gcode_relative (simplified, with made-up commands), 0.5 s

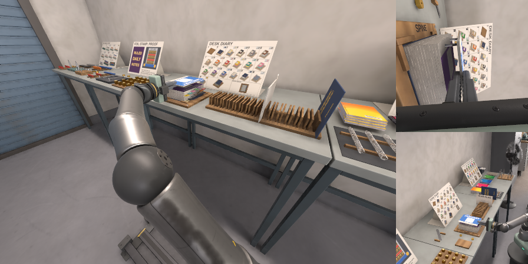R 697 154 89, 72 -69 0, 0 0 100, 3. Base. Head -9 34. Camera 20 137 256, 82 -12 -56, -15 -99 0

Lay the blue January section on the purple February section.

G91 G1 X-0.1 Y0.5 Z-5.1 A0.0 B-0.1 C0.1 S18.1
